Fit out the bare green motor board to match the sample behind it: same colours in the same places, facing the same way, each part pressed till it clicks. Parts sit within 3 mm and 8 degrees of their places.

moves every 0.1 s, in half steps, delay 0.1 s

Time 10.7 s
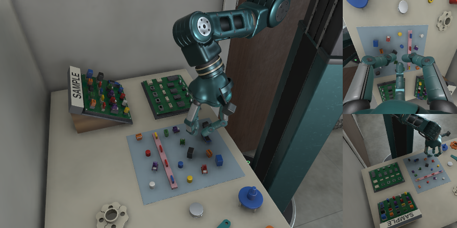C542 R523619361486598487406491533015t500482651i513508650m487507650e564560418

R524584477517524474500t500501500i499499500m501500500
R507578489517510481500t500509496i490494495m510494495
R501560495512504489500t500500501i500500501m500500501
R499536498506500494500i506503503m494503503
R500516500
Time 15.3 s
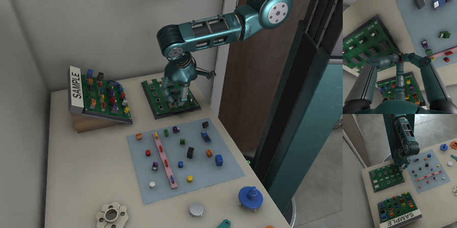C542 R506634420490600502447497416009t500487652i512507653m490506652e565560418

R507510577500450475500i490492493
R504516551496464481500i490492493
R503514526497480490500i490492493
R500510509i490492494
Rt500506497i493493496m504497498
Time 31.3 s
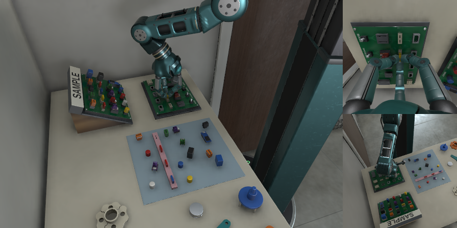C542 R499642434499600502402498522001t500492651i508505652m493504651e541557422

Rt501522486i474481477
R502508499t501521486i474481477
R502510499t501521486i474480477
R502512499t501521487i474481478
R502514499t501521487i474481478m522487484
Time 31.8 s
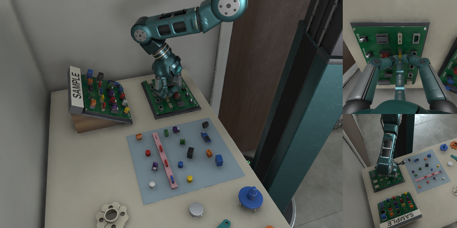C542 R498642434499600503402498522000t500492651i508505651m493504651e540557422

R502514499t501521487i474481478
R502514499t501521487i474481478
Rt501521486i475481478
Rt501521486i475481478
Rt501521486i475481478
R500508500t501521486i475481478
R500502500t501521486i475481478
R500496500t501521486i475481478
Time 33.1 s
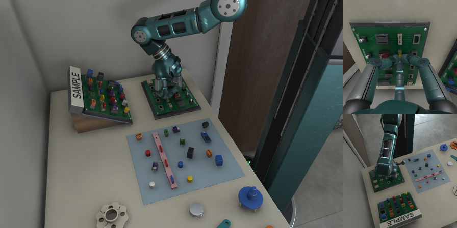C542 R499642434499600502402498522000t500492651i508505652m493504651e541557422

Rt501522485i474480476
Rt501516491i480485485m515491490
Rt500505498i494495497m505497498
Rt500499500i501500500m499500500
Rm499501500
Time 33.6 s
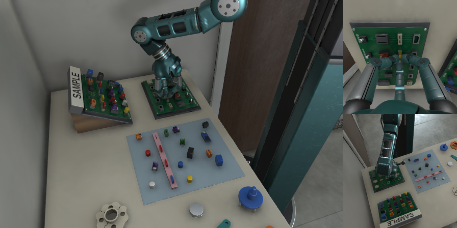C542 R498642434499600503402498522002t500490652i509505653m493504652e541557422

Rt500499499i501501499m499501499
Rt500498499i501501499m498501499
hold
hold
R502498499i501501500m498501500
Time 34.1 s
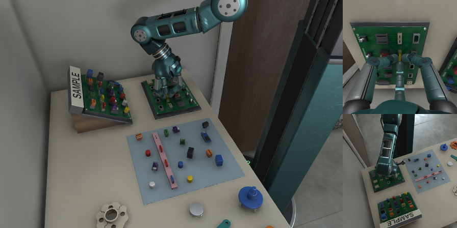C542 R498642434499600502402498522008t500487651i511506652m490506651e541557422

R501492497501500502500t500499501m498501501
R502486496500500504500t500501502i498499501m500500502
R502484496501500511500t500503501m502499501
R502484499502494512500t500504500i496498500
R503490498503478505500t500506500i495497500m504497500
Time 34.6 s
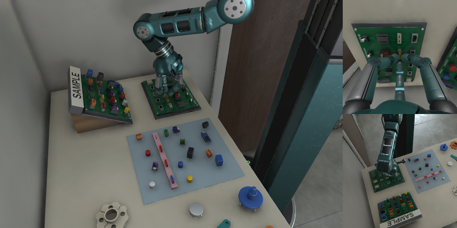C542 R499639433493600503402492521005t500490652i510506653m490506652e547559421

R503496498502462499500t500505500i495497500m504498500
R502500496501452493500t500505500i495497500m504498500
R502502496500450491500t500503499i497498499m502499499
R501500497499450489500t500506497i493496496m506497497
R502502499497456490500m506496497
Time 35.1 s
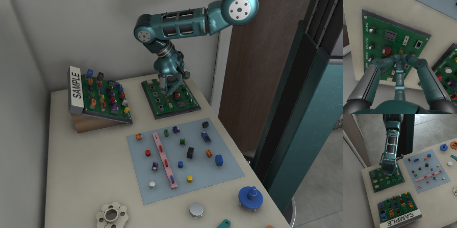C542 R500638433497600501402497482000t500493653i507504654m492504653e546559420

R502506499498472492500
R502510499
R499512498
R500516500
R500518500
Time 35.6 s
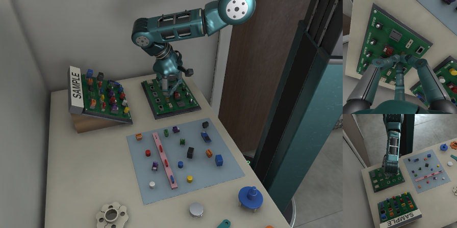C542 R500639432500600500405500469000t500493653i506504653m493504653e544558419

R502520499i495497497
hold
Rt500505498i495497498
hold
R502518499t500504497i495497498
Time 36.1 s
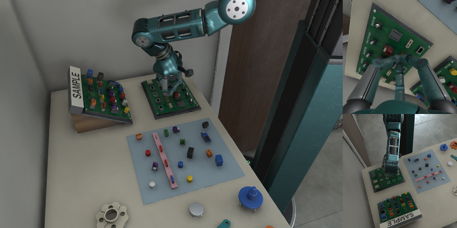C542 R500640433500600500405500469000t500493653i506504652m493504652e544558419

R500512496499502503500t500504497i496498498m504498498
R500492484500504516500t500499498i500500499m500500499
R495472464497506527500t500492499i507504500m493504500
R491470432495508528500t500488500i510506500m490506500
R490482405492510523500
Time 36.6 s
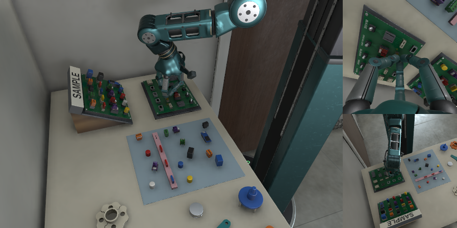C542 R498636425485599499405486473011t500486652i511507652m488507652e554560418

R492494389489510513500
R493498387489508504500
R497500386489506497500
R506502386491506492500
R515500388492508491500t500501500i499500500m501500500
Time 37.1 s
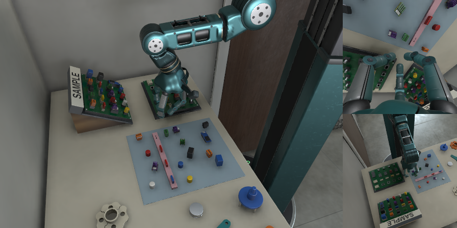C542 R497635397482598493404481481023t500480652i517510652m483510652e553560415

R524500388496510489500
R530498391498510488500
R535498392498512485500
R541500394499518487500
R545500396501522486500
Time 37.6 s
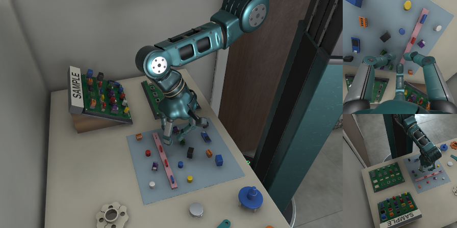C542 R506635369491599494401490491021t500481652i516509652m484509652e546558406

R550502402504526486500
R548504411505526488500
R538512433506524490500
R524518457504518491500
R510518481
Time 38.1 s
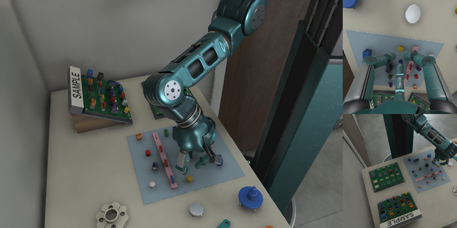C542 R516637350499600500401499511021t500481652i516509652m484509652e542555396

R501512495
hold
hold
hold
hold
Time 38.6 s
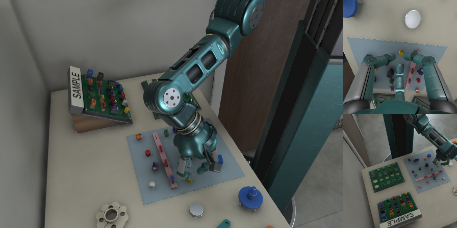C542 R516639349500600500401500512021t500481652i516509652m484509652e541554395

R497504499500486500500
R496508500500470500500
R495510499500464500500
R496512500500466500500
R496514500500478500500
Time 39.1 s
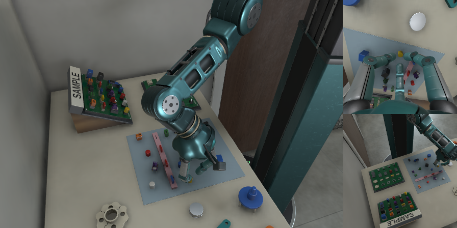C542 R515641349500600500400500490021t500481652i516509652m484509652e537552390

R498518501
R500524500
R500526500
R500524500
R500520500
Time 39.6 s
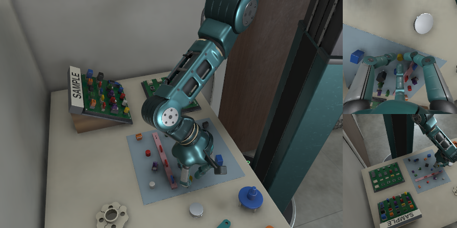C542 R515647349500600500401500486021t500481652i516509652m484509652e533549385

hold
R500504500
hold
Rt500503500i498499500m502499500
Rt500505500i496498500m504498500
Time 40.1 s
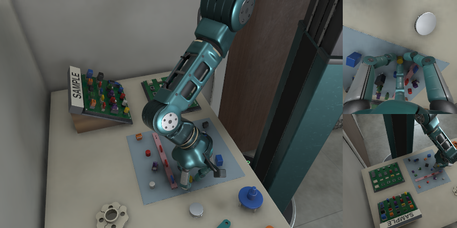C542 R515648349500600500401500486020t500482652i516509652m484509652e531547384

Rt500505500
Rt500505500i496498500m504498500
Rt500505500i496498500m504498500
Rt500501499i498499499m502499499
Rt500504497i494497496m506497496
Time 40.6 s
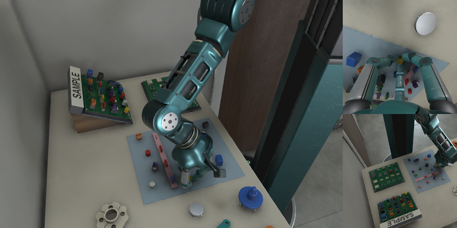C542 R515648349500600500401500486012t500487653i513507653m487507653e531547384

Rt500507496i490494494m510494494
Rt500509496i489494494m511494494
Rt500508496
hold
hold
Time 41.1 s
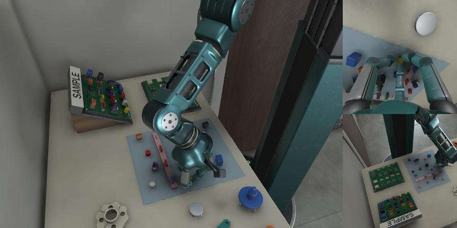C542 R515648349500600500401500486010t500488652i512507652m488507652e531547384

R498476501
R499452503
R502440515500504500500
R502444547500516500500
R501454582500530500500
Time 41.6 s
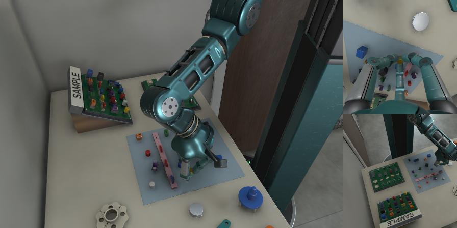C542 R515637353500600500400500491010t500488652i512507652m488507652e540554395

R500474606500540500500
R501492615500546500500
R504500615502550499500
R504500615503554501500
R504500613503558501500
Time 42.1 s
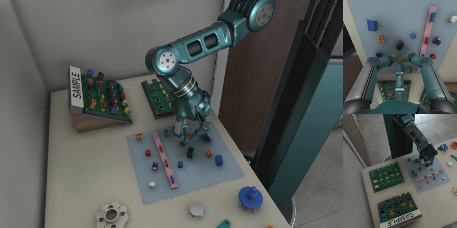C542 R515634381500600499405500531010t500488652i512507652m488507652e556560414

R507502613501562502500
R510502614501568502500
R511502613503572501500
R513500608502574499500
R513500603502574499500
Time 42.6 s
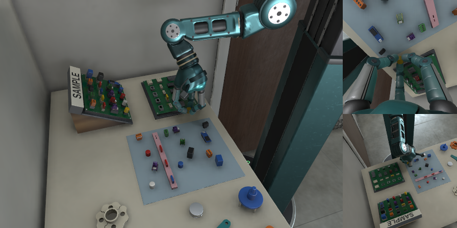C542 R517634409500600499439501579010t500488652i512507652m488507652e570560416

R515502595503572501500
R515506583503566501500
R512514562503550501500
R508518542503532501500
R503514521502516499500
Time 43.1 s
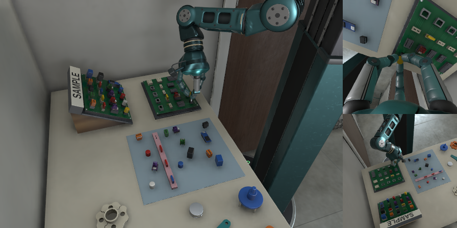C542 R521636428499600499483501599010t500488652i512507652m488507652e571559411

R499506507502506499500
hold
hold
hold
R500510500
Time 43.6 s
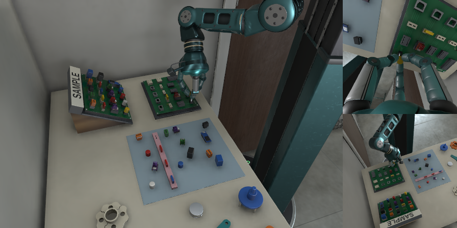C542 R521637429500600500486500599010t500488652i512507652m488507652e571560412

R500516500
R500516500
R500512500
R500510500
R500508500
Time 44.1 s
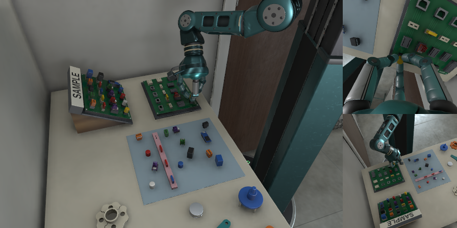C542 R521641428500600500486500599010t500488652i512507652m488507652e570560412

R500506500
hold
hold
hold
R500502500
R500504500
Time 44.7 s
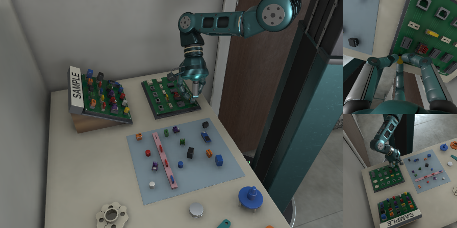C542 R521641428500600500486500599010t500488652i512507652m488507652e570560412

R500506500
hold
R500502500
hold
hold
Rt500504498i495497497m505497497
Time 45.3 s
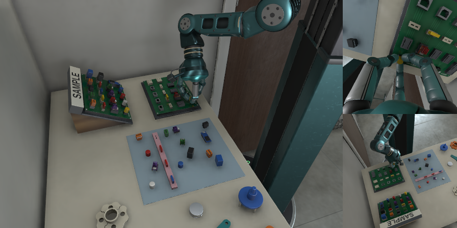C542 R521642428500600500486500599010t500488652i512507652m488507652e569560412

Rt500499500i499500500m501500500
Ri501500500m499500500
Rt500499500i501501500m499501500
Rt500498500i502501500m498501500
hold
hold
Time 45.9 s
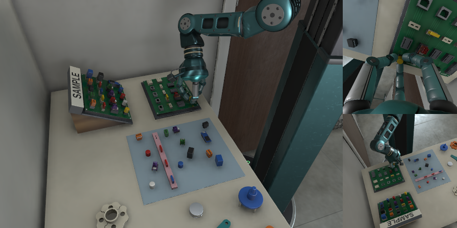C542 R521642428500600500486500599016t500484652i514508652m485508652e569560412

Rt500498500
R500496500i501501500
R501486502t500498500m499500500
R501478502t500504500i496498500m504498500
R500476500i496498500
R499482498i496498500
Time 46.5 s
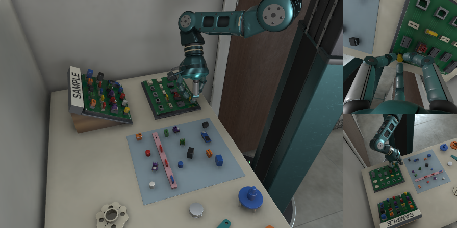C542 R521639429500600500486500599014t500485652i514508652m486508652e570560412

Rt500504500i496498500m504497500
Rt500504500i496498500m504498500
Rt500504500i496498500m504498500
Rt500504500i496497500m505497500
Rt500504500i496497500
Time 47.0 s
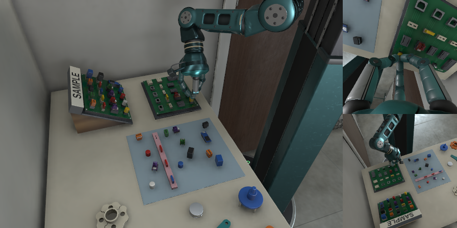C542 R521638428500600500486500599002t500491652i508505653m492505653e571560412

R500504500i498499499m502499499
R500508500t500504498i494496497m506496497
R500512500t500505497m507496496
R500514500t500504498
R500518500t500504498
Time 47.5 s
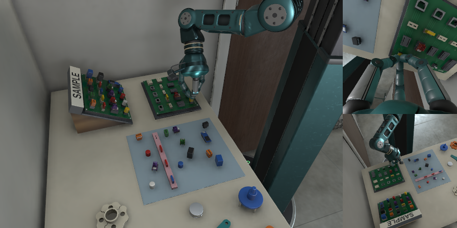C542 R520639429499600500486500599000t500492652i507504653m493504653e570560412

R499518498
R499520498
hold
hold
R495498482499494498500
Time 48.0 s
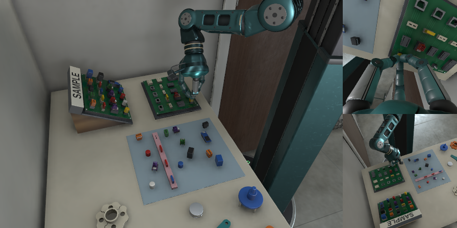C542 R520639429499600500486500599000t500492652i507504653m493504653e570560412

R487480461499488498500t500500499i498499498m503498498
R474478430500480500500t500494500i504503499m496503499
R467486406500476500500t500490500i509505500m491505500
R466494393500476500500t500490500i509505500m491505500
R465498394498480501500t500494500
